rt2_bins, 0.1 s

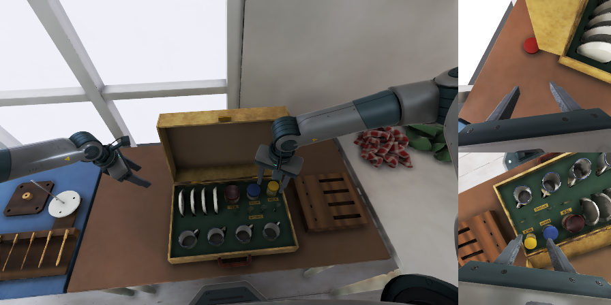R 480 -182 138, 0 0 -100, 50 87 0, 66. L 595 288 76, 17 -29 -94, -85 -52 1, 82. Base. Head -5 53. Camera 130 -6 802, 60 -6 -80, -9 -100 0

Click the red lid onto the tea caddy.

0 126 107 131 128 128 128 124 129 129 128 136 136 156 92 128 128 128 128 128
